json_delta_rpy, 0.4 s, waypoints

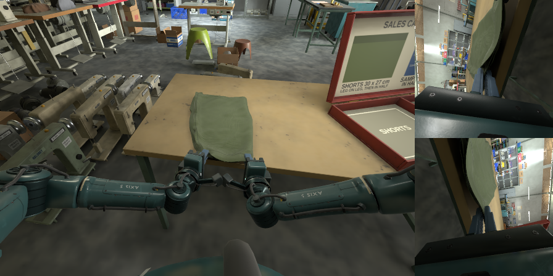R 540 -62 36, 96 11 -25, 25 0 97, 6. L 541 80 35, 95 -19 -25, -26 2 -97, 6. Base. Head 8 42. Camera 112 12 500, 74 10 -67, 14 -99 0

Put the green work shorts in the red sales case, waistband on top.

{"right": {"position": {"x": 37.5, "y": -0.1, "z": 144.9}, "rotation": {"roll": 0.7, "pitch": 12.7, "yaw": -0.2}, "grip": 0.00}, "left": {"position": {"x": 38.5, "y": 1.9, "z": 143.6}, "rotation": {"roll": 0.7, "pitch": 12.7, "yaw": 0.1}, "grip": 0.00}, "base": {"forward": 0.1, "left": 0.1, "turn_left": 0.0}}
